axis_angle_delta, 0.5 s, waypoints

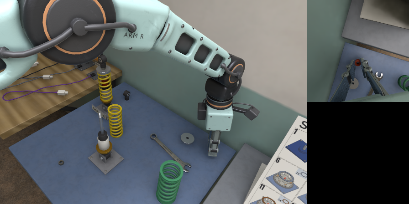R 667 -272 39, 7 -14 -99, -89 -46 0, 20. Base. Camera 214 -333 569, 63 40 -66, 58 -81 6

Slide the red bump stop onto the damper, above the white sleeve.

position: -10.1 11.6 12.9; rotation: -0.11 -0.03 0.99 0.5; gripper: 1.3
base: 0.0 0.0 0.0
